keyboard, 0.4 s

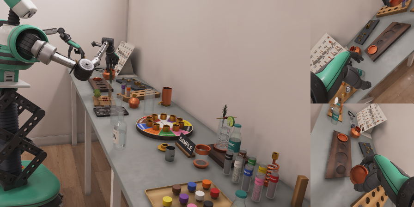R -279 400 1962, 0 100 0, 17 0 98, 65, tips 15 6 124, 24 85 125, 6 86 125, -10 43 56, -22 42 51. L -586 390 2247, 1 100 -1, -99 0 -14, 76, tips 15 -2 124, 24 -92 125, 6 -93 125, -10 -40 66, -21 -39 60. Base. Camera 568, 2 30 95, 100 -7 0

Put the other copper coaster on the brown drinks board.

R> a44 f50 w63 q1 x15 L> a71 r45 w10 q1
